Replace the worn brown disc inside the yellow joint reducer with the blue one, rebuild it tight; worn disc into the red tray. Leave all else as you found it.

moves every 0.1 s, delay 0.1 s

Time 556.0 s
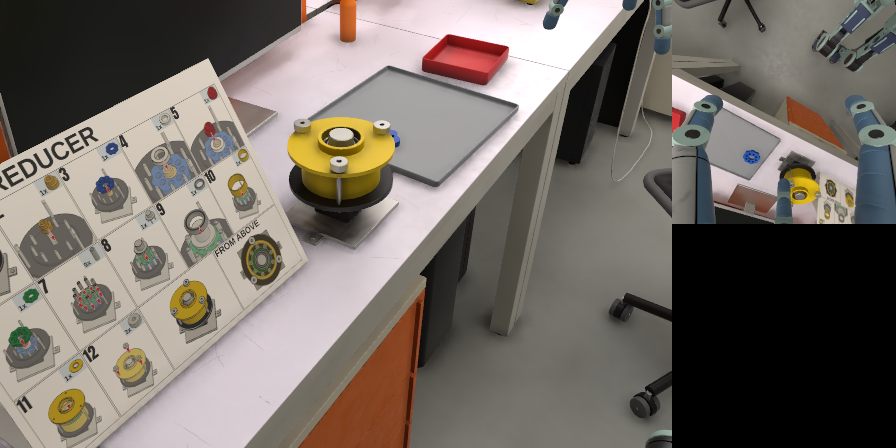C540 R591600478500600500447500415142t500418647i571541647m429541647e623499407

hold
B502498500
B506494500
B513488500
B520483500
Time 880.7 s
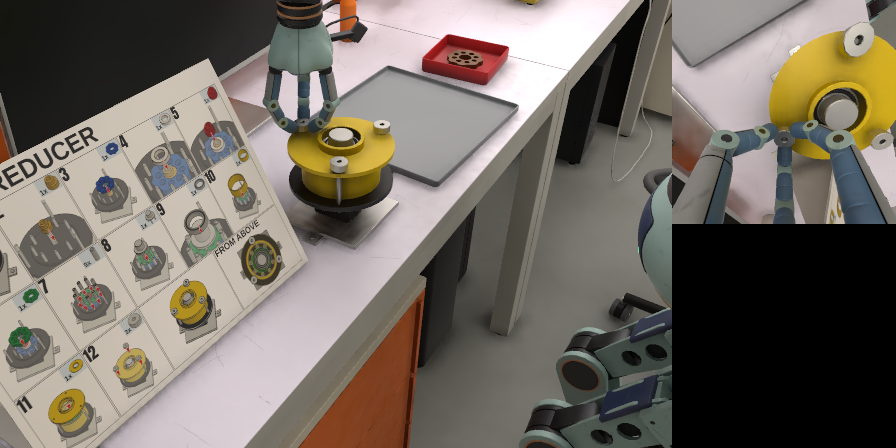C540 R488636475500600500489500401018t500484646i515508646m485510646e558525461

R499499500500557500500
R499499501500557500500i483494491
R499500501500557500500
R499499501500557500500
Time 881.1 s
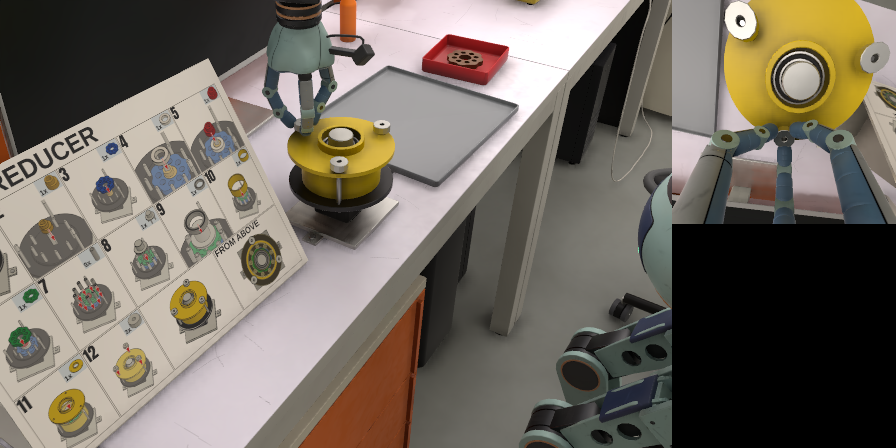C540 R488637475500600500418500443018t500484646i515507646m485509646e558525460

R499499501500557501500
R499500501500557501500
R500499501500556500500
R500499502500557500500i483495491
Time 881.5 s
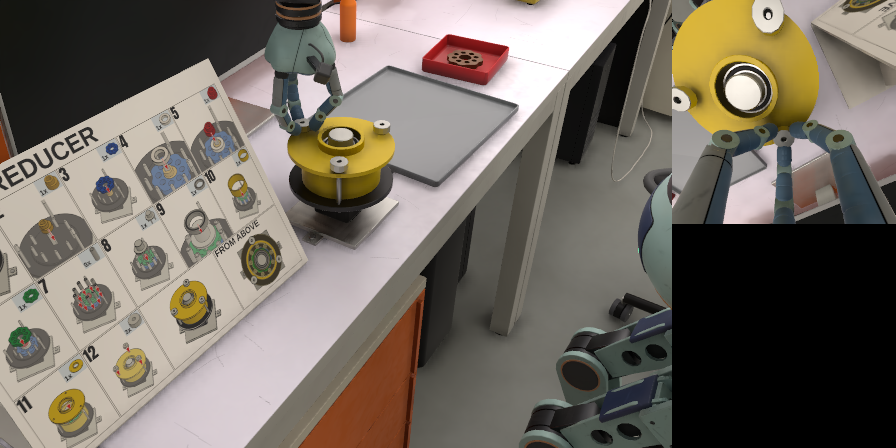C540 R488637475500600500403500525018t500483646i515507646m485509646e558525460

R500500502500557500500
R500499502500557500500
R500499501500557500500
R501500501500556500500t500512494i482496491m514490492
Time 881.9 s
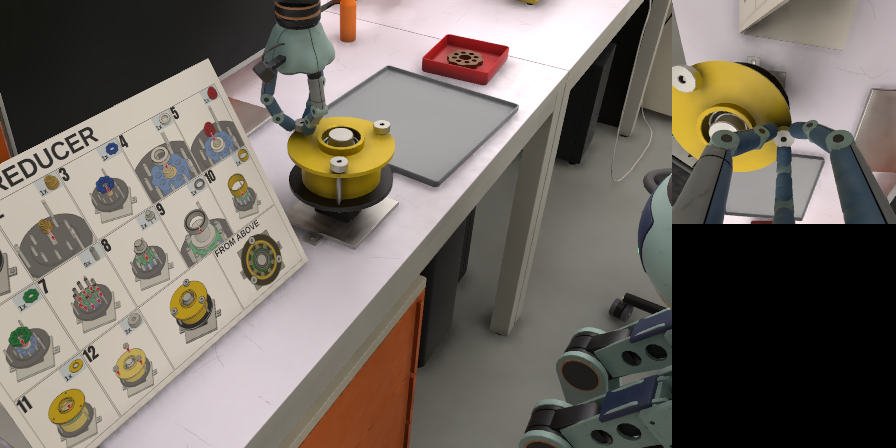C540 R487637475500600500455500589018t500483646i515507646m485509646e558525460

R501500501501557500500
R501499501501557500500
R501499501500557500500
R501500501500556501500
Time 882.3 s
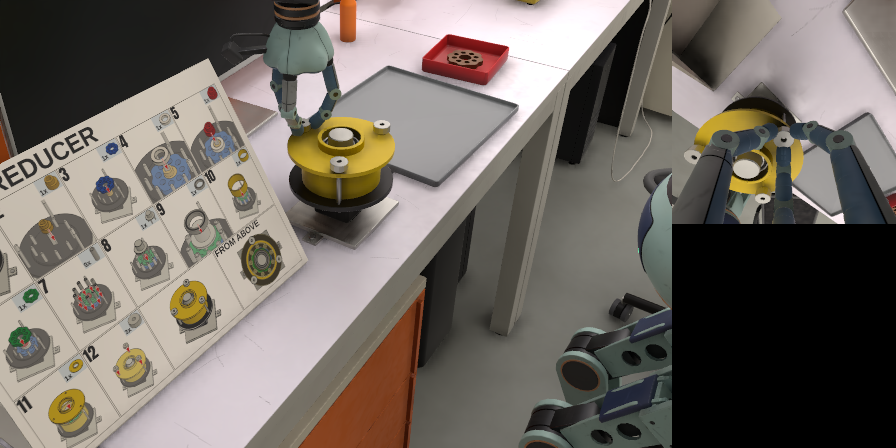C540 R487637475500600500537500593018t500483646i514508646m484509646e558525460

R501500501500557500500
R501499500500555500500i484495492
R501499500500545500500
R501500500500532500500
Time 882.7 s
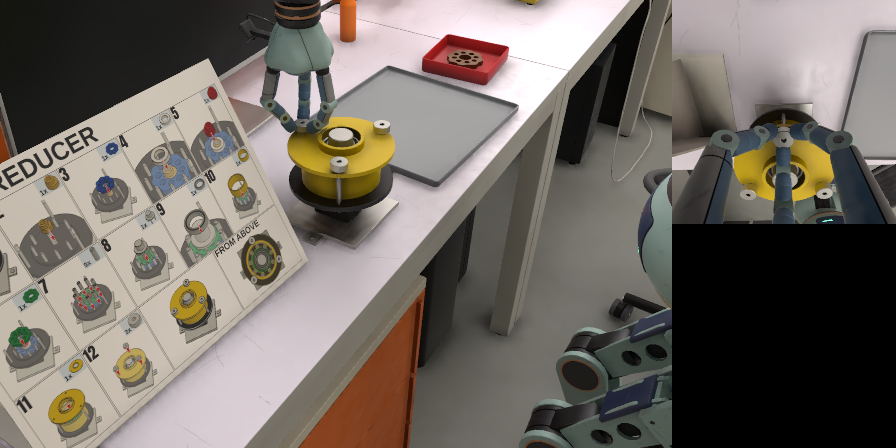C540 R487637475500600500594500534018t500483646i514508646m484508646e558525461

R501500500500518500500
hold
hold
R500499499501497500500t500509496i488496495m512493494
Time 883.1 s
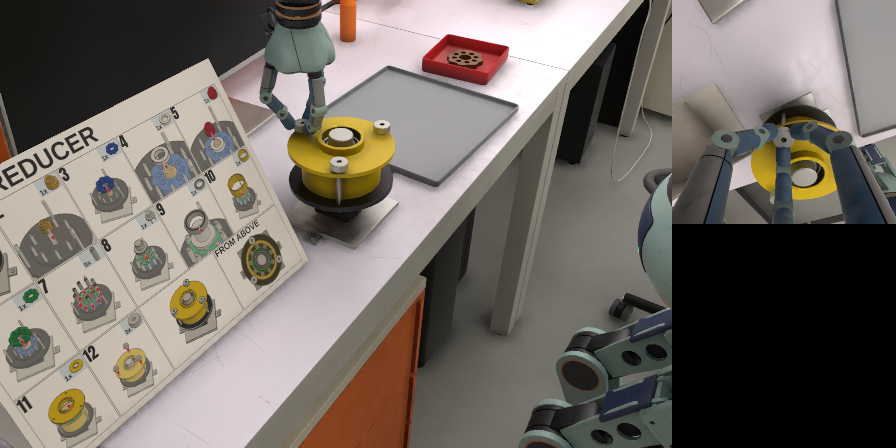C540 R488637475500600500600500504018t500483646i514508646m484508646e558525461

R500499499500492500500t500503499i496499498m504497498
R500499500500482500500t500499500i501500500m499501500
R501500500500471500500t500497500i503501500m497502500
R501500499500458500500t500497500
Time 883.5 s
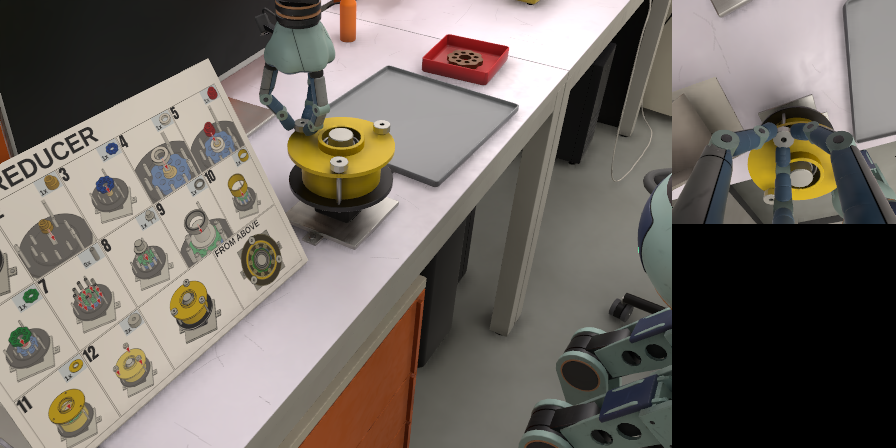C540 R487637475500600500598500518020t500482646i514509646m482508647e558525461

R500500500500448500500
R500500500500443500500
R500500500500444500500i501501500
R500500500500443500500t500499500i501501500
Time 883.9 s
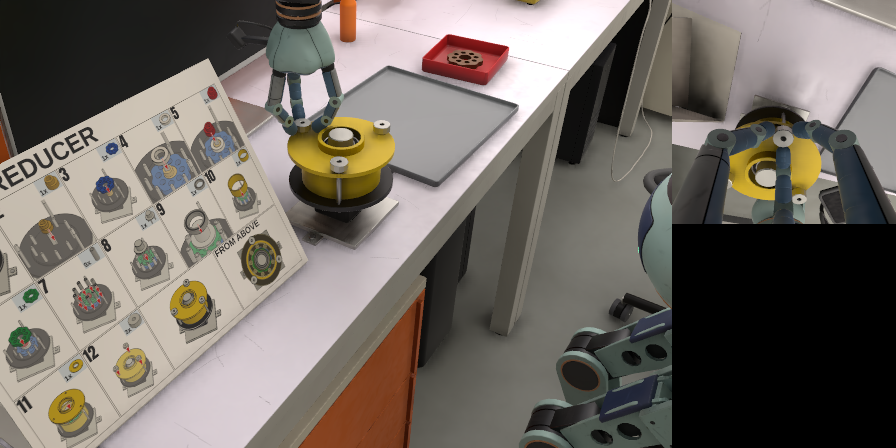C540 R488637475500600500562500578025t500479646i517510646m481510646e558525461

R500500500500443500500
R500500500500443500500i501501500
R500500500500443500500t500499500i501501500m500501500
R500500500500442500500
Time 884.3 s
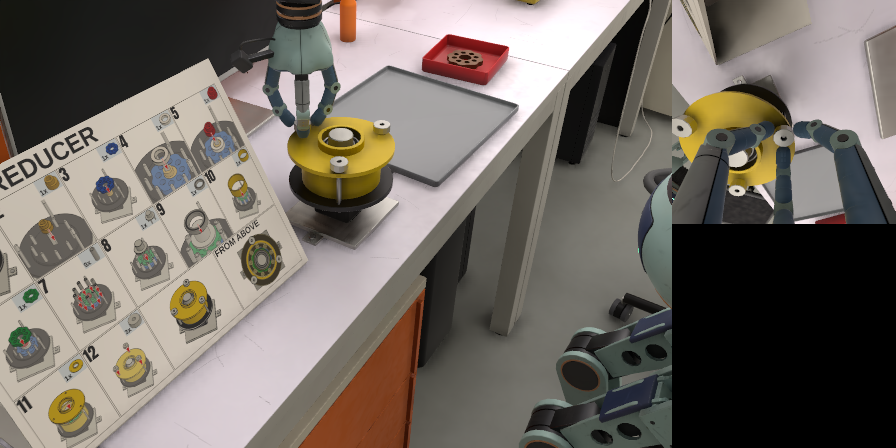C540 R488637475500600500482500598027t500479646i518511646m481510646e558525461

R500500500501443500500i501500500
R499500500501443500500
R499500500500443499500
R500500501500443499500
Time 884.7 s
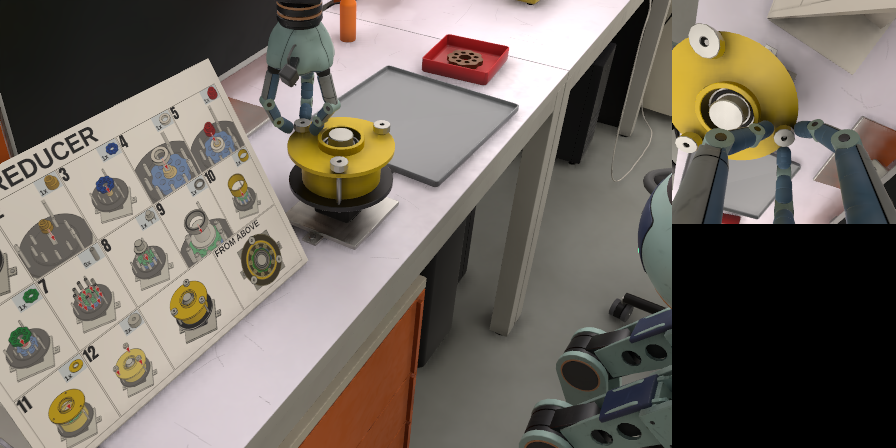C540 R488637475500600500409500541028t500478646i519511646m481511646e558525460

R500500501500444500500
R500500500500443500500
R500500499500443499500
R500500499500443499500
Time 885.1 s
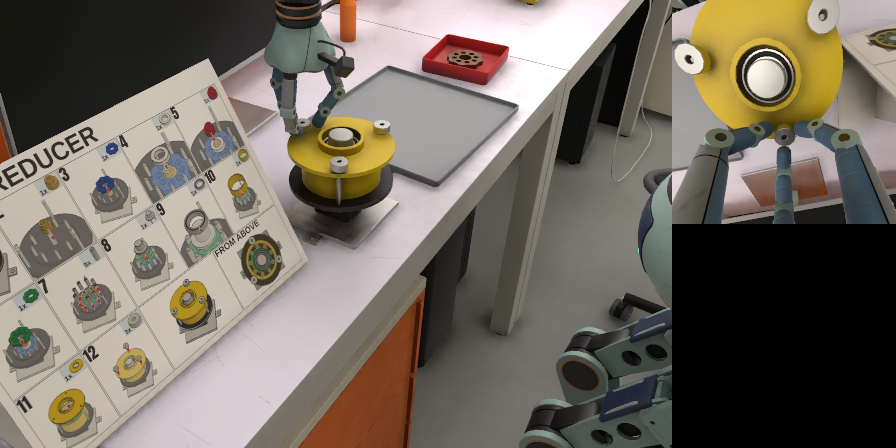C540 R488637475500600500405500468028t500478646i519511646m481511646e558525461

R500500500500443500500
R501500500500443500500
R501500500500443500500
R500500500500443500500
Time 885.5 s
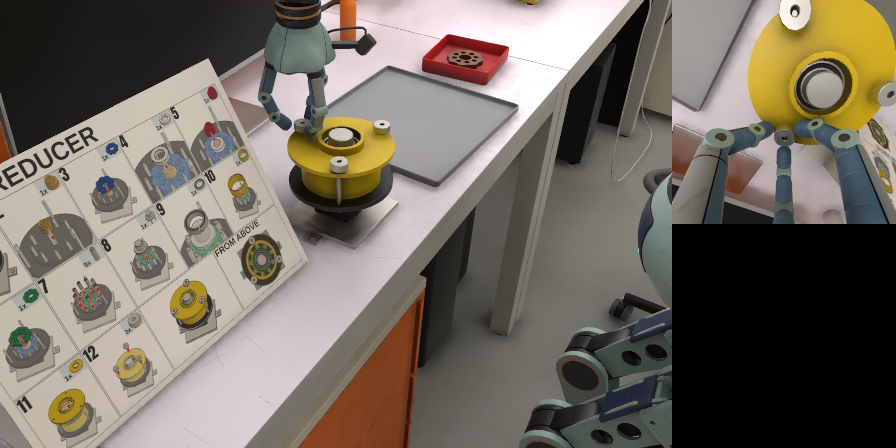C540 R488637475500600500461500408028t500478646i519511646m481511646e558525461

R500500500500444500500
R500500500500443500500
R500500500500445500500
R500500500501455500500
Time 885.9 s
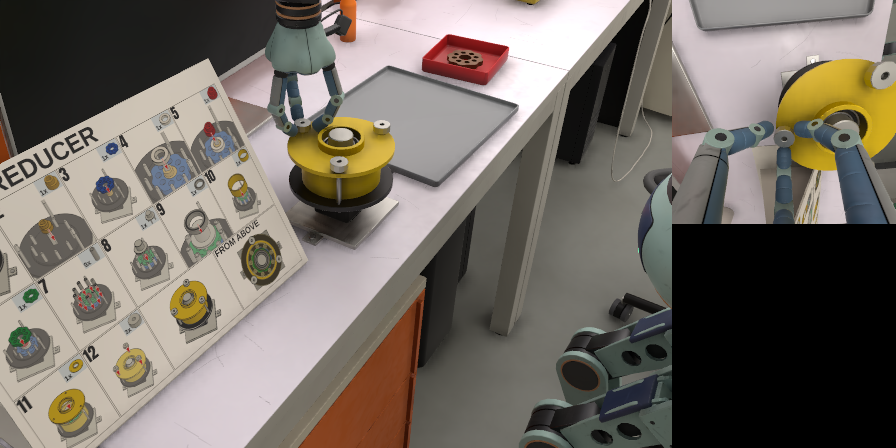C540 R488637475500600500545500411028t500478646i519511646m481511646e558525461

R500500500501468500500
R500500500500483500500
hold
hold
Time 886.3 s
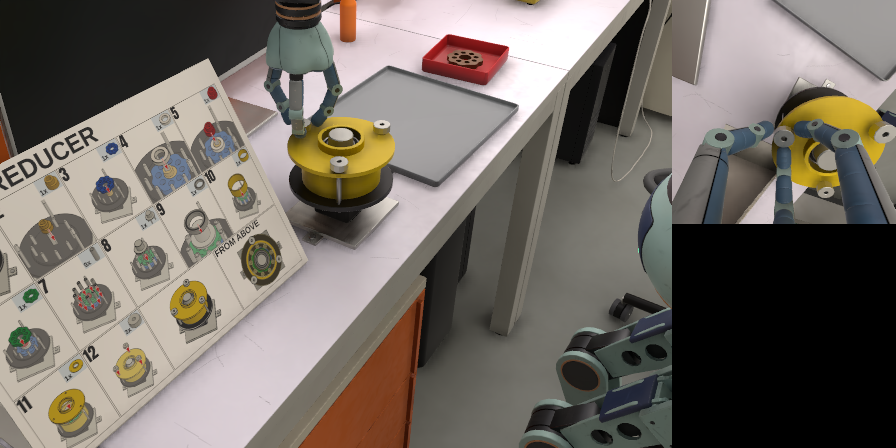C540 R488637475500600500582500443028t500478646i519511646m481511646e558525460

hold
R500500500500501500500t500505500i497498500m504498500
R500500500500502500500
R500500500500505500500i496498500m504498500
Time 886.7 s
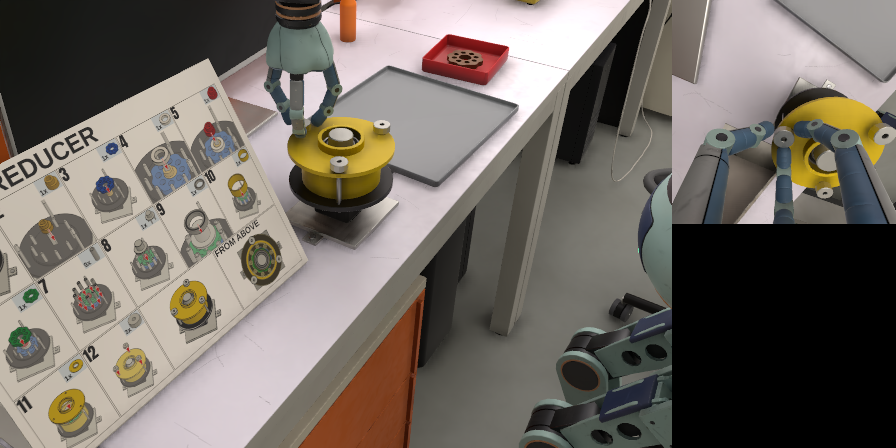C540 R488637475500600500582500443025t500480646i518510646m482510647e558525460

R500500500500509500500t500502500i496498500m504497500
R500500500500518500500t500499500i499499500m499500500
R500500500500529500500t500505498i495497497m506496497
R500500500500542500500t500510496i488495494m512492493
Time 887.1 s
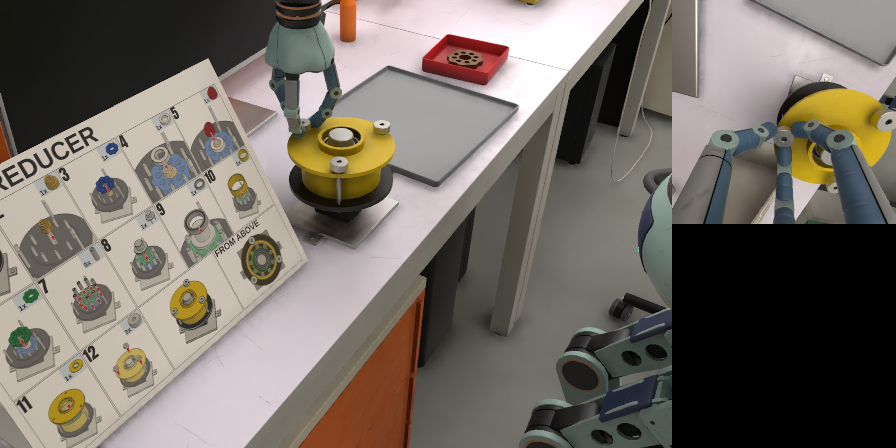C540 R488637475500600500569500427022t500481647i517508647m483510647e558525460

R500500500500552500500t500514494i483492491m517489490
R499500500500556500500t500512494
R499500500500557500500
R499500500500557501500
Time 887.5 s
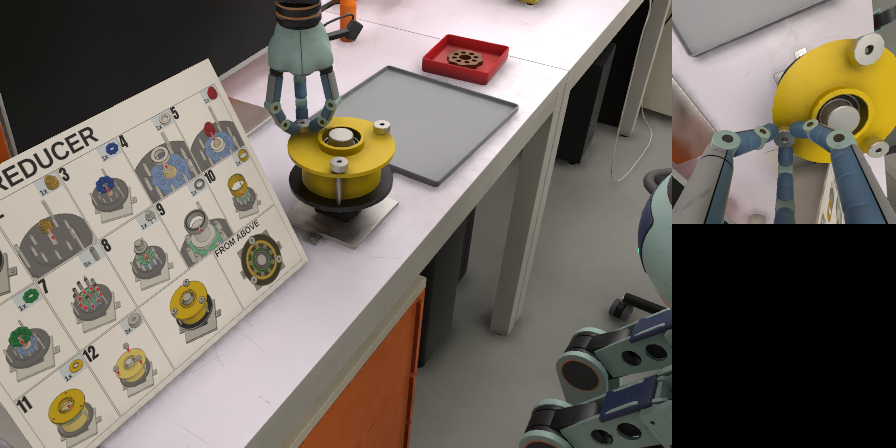C540 R488637475500600500499500400018t500484646i516507646m485511646e558525461

R499500500500556501500i483494491m514488491
R499499500500557500500
R499499501500558500500
R499500501500556500500
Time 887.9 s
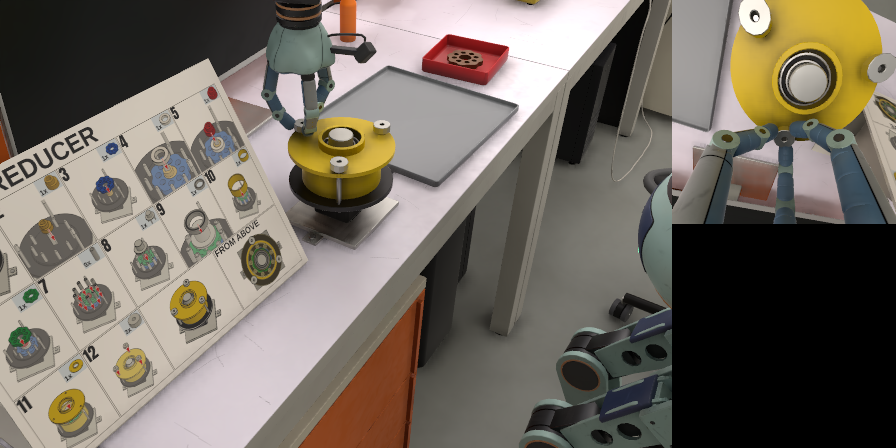C540 R488637475500600500424500435018t500484646i516507646m486511646e558525460

R499499501500556501500
R499499501500557501500
R500500501500557500500
R500499501500557500500i482496492m513487492
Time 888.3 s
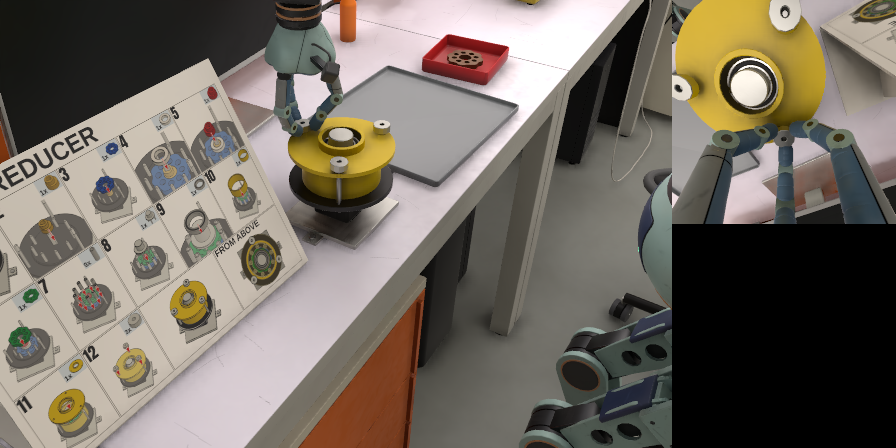C540 R488637475500600500401500514018t500483646i516506646m486511646e558525460

R500499501500557500500
R500500501500557501500
R500500501500557501500
R500499501500557500500
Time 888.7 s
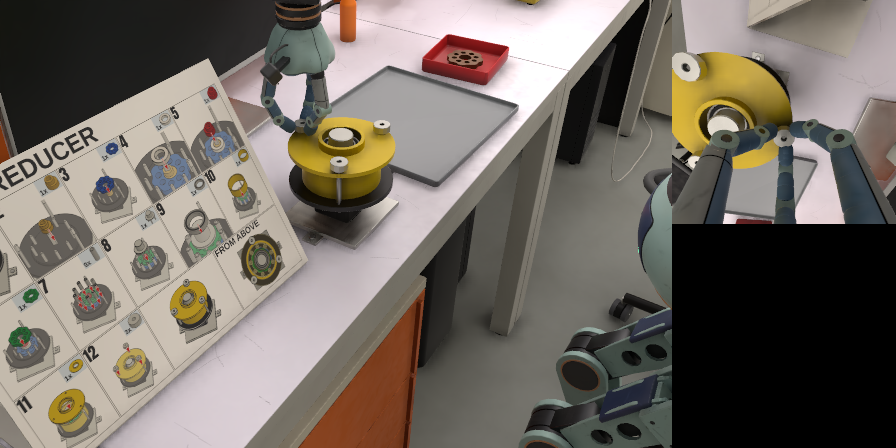C540 R488637475500600500446500584018t500483646i516507646m486511646e558525460

R500500501500557500500i482496491m511486492
R500500501500557500500
R500499501500557500500
R499500501500558500500m509485493
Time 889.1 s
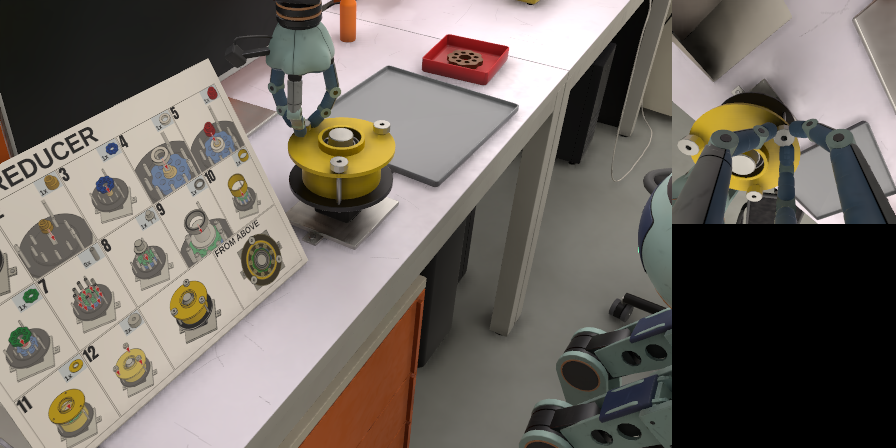C540 R488637475500600499526500596018t500482646i516505646m487510646e558525461

R500500500500557500500t501513494i482500492m510486492
R501499500501557500500i483504494m509483492
R501500500501555500500i482507494m507479492
R502500499500546500500t501513494i483509495m506476492
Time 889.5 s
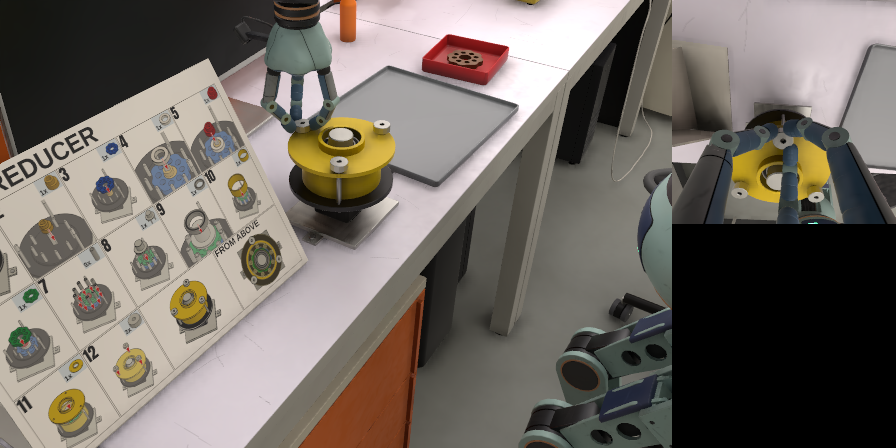C540 R487637476500600500590500544016t500483646i513502644m490515645e558525461

R501500497500533500500t501513494i487504495
R500500497500518500500
Rt501514493i487506495m502475492
R500499496
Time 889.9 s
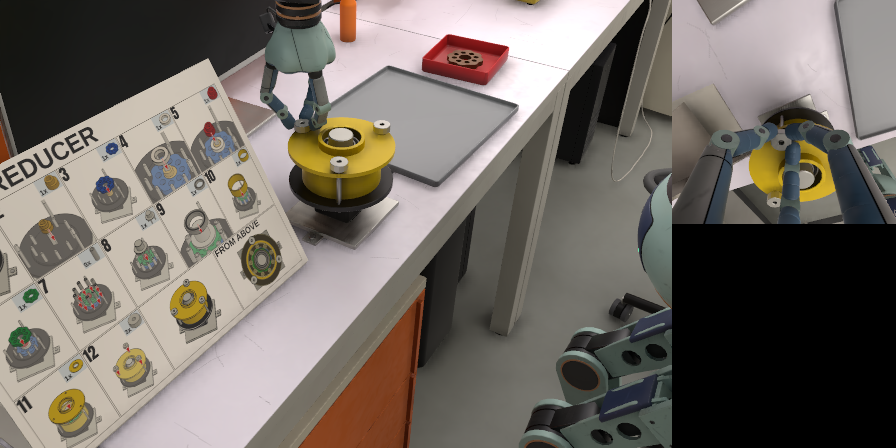C540 R488637476500600500600500505015t500483646i511506644m493516645e558525461

Rt501514493i492499496m501476493
Rt501511495i496497498m502484495
Rt500504499i499499500m501495499
R499499496500500500500t500499500i501500500m499501500
Rt500497500i502502500m497501500
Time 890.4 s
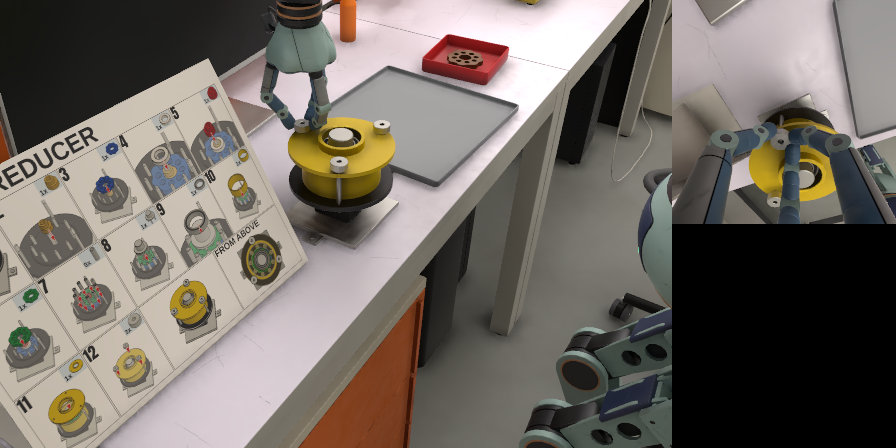C540 R488637476500600500600500505016t500482647i509510644m494516644e558525461

Rt500495499i503502499m494501500
hold
Rt500498500
hold
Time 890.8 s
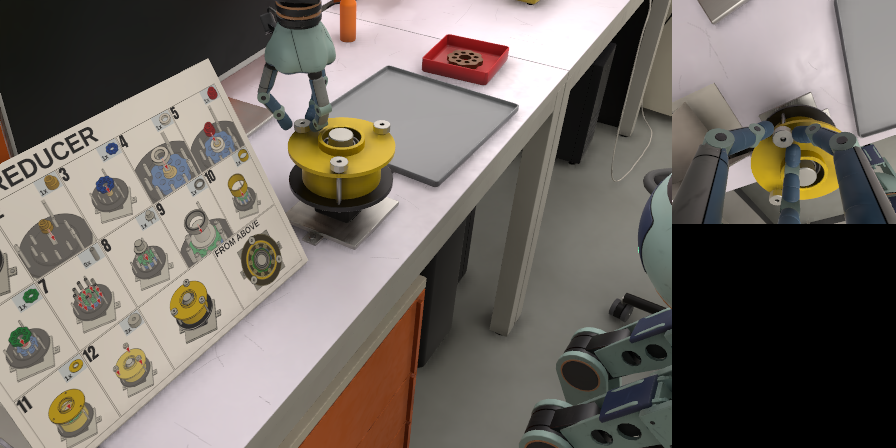C540 R488637475500600500600500504025t500477646i513512644m490518644e558525460

hold
hold
R500488500
R500477500500498500500
R503476499500488500500i502500501m497499501
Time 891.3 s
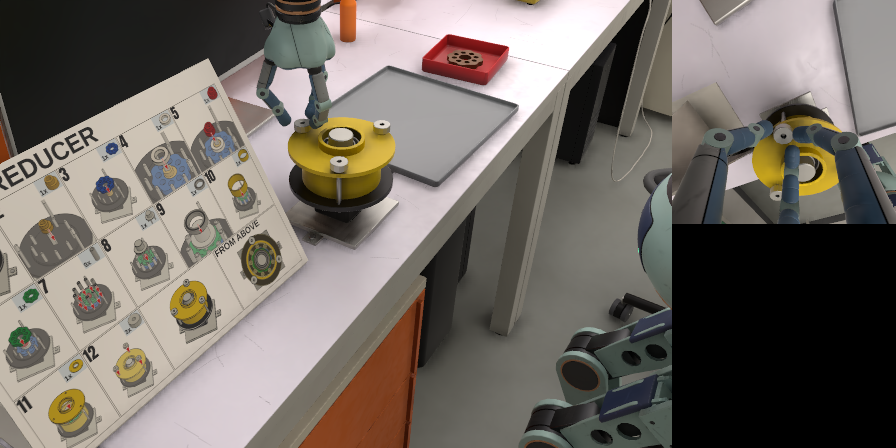C540 R488633475500600500600500505026t500477647i513512644m489518644e559524460

R506484499500475500500i504500502m494496502
R508491500500459500500i506500503m493495502
R509498500500448499500m494496501
R511500500500443499500i504500501m496497500
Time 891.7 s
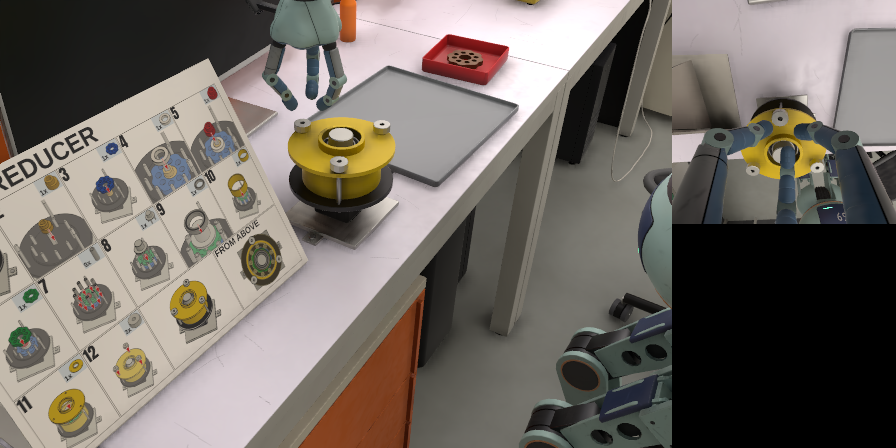C540 R490627475500600500587500550028t500477647i517512646m483514646e563520460

R511500499500442499500
R511500499500441500500m499499500
R511500499500441500500
R512500500500442499500
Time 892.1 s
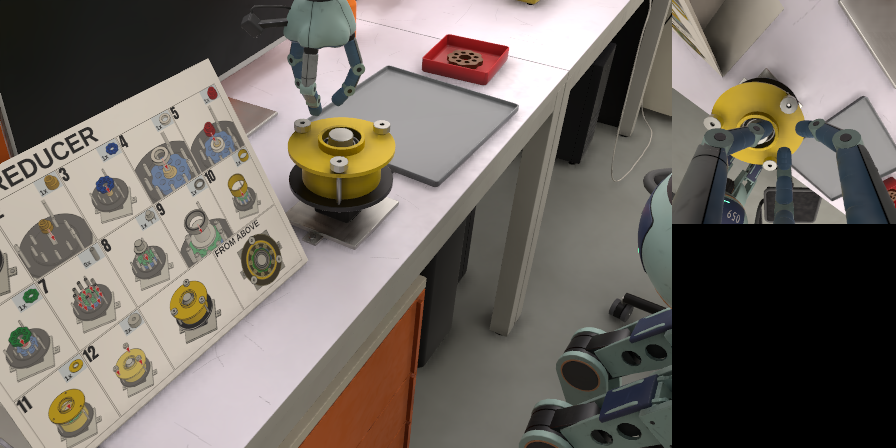C540 R495627475499600500518500598031t500477647i520512646m480512646e566517459

R511500500500441499500
R511500500500441499500
R511500499500442499500
R511500499500441500500
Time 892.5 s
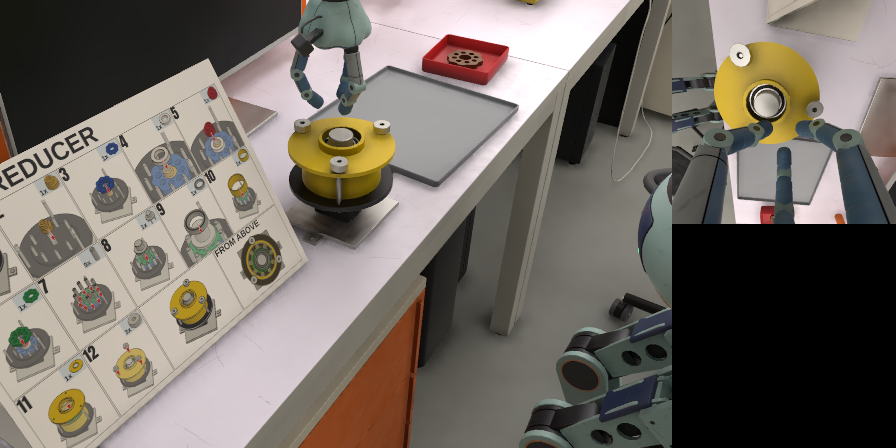C540 R500627475500600500436500576031t500477647i520512646m480512646e569514459

R511500500500441500500
R512500500500441499500
R511500499500442499500
R511500499500442499500
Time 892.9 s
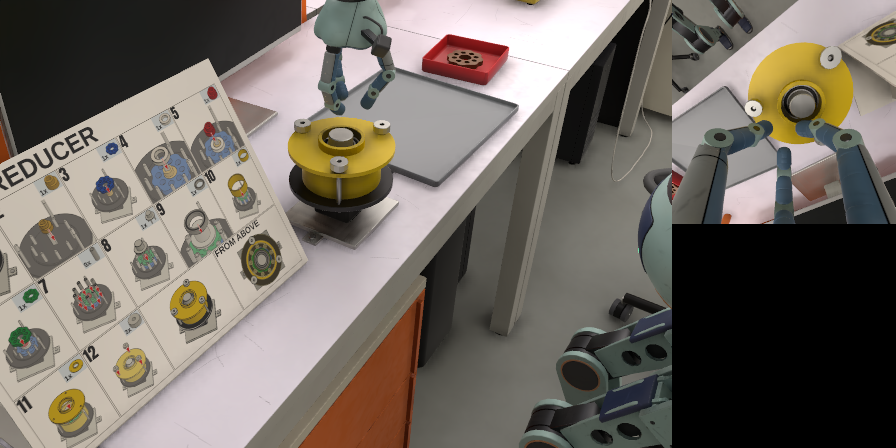C540 R505627475500600500400500499031t500477647i520512646m480512646e572512459

R511500499500442499500
R511500500500442500500
R512500500500441500500
R511500499500441499500
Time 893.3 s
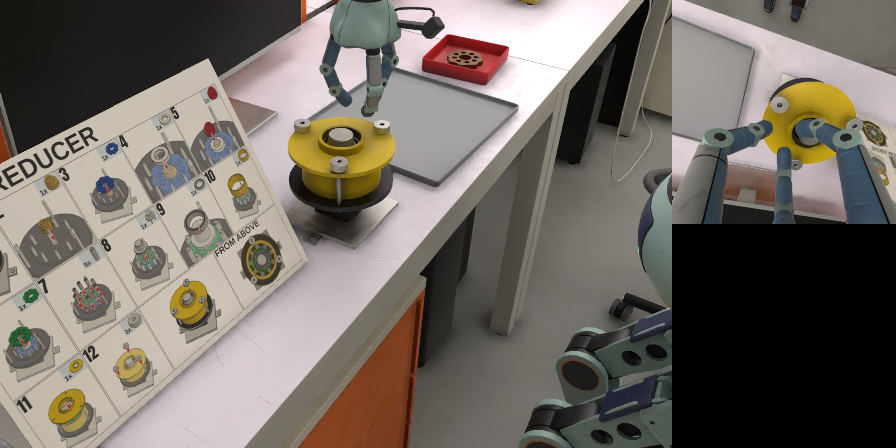C540 R510627474499600500437500422031t500477647i520512646m480512646e575509459

R511500499500442499500
R511500499500443500500
R510501499500448500500
R507510500500464500500
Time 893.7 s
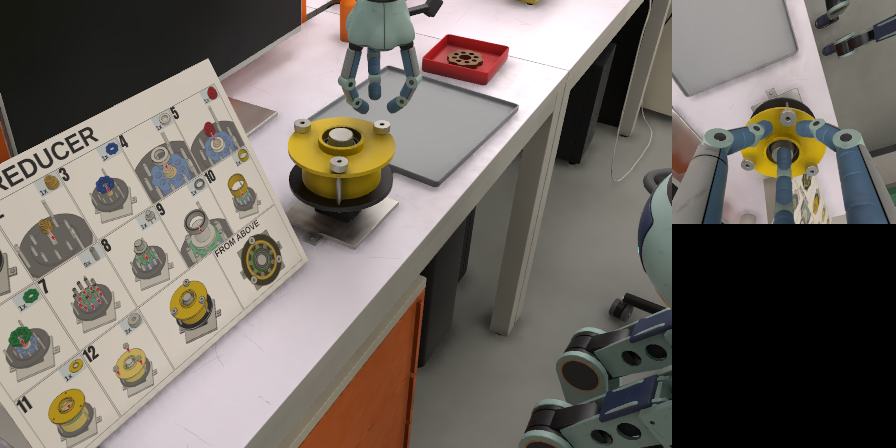C540 R515627474500600500517500402031t500477647i520512646m480512646e578507458

R503519500500480500500
R501522500500492500500
R500518500
R500510500
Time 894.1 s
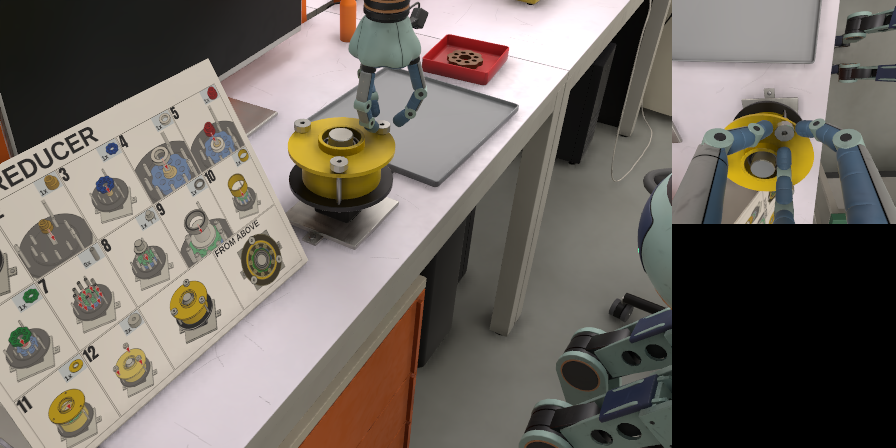C540 R516635474500600500543500410031t500477647i520512646m480512646e575509459

hold
R500500500
hold
Rt500505500i496497500m503498500
hold
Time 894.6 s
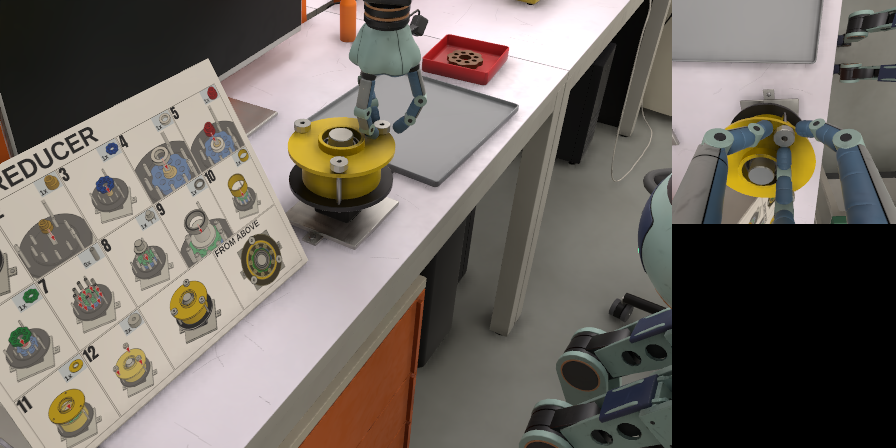C540 R516637474500600500543500410030t500478647i520512646m480512646e574510460

R500500500500501500500t500505500m504498500
R500500500500505500500t500505500i496498500m504498500
R500500500500509500500t500505500i496498500m504498500
R500500500500519500500t500501499i499499499m501499499
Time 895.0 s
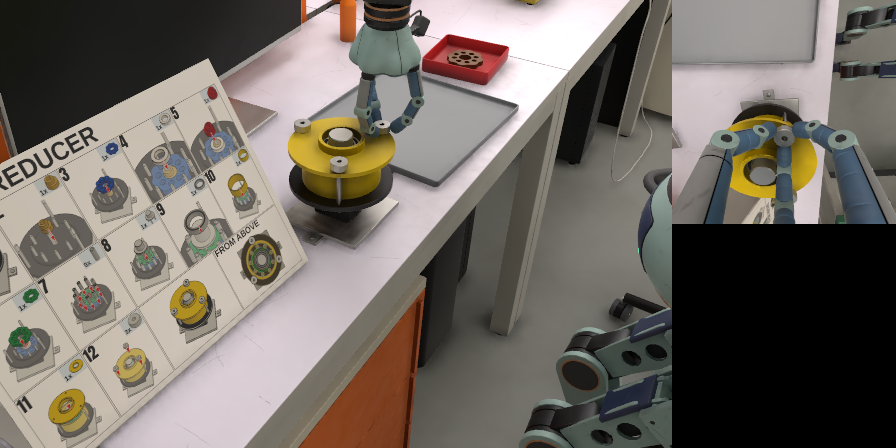C540 R516637474500600500538500408022t500482647i517510647m483510647e574510460

R500501500500529500500t500506497i493496496m506495496
R500501500500541500500t500510494i486493492m512492493
R500500500500551500500t500513493i483491490m515490491
R500500500500555500500i484492491m514491492
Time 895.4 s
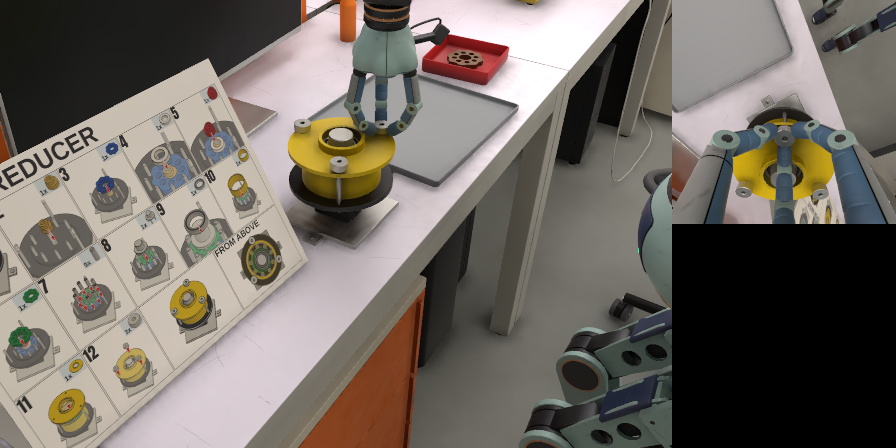C540 R516637474500600500489500401019t500483646i516509646m485509646e574510460

R500500500500556500500t500512494
R500499500500557500500
R500499500500556500500
R500499500500556500500
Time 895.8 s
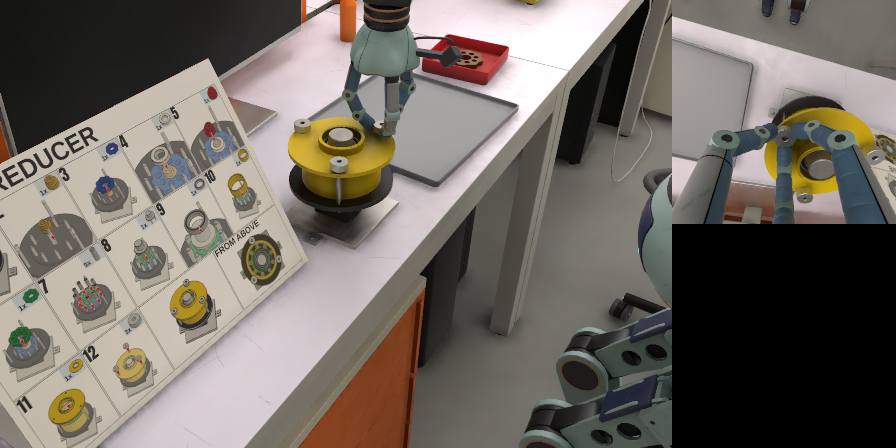C540 R516637474500600500419500442018t500484646i516509646m485509645e574510460

R500499499500556500500
R500499500500556501500
R499500500500556501500
R499499500500555500500
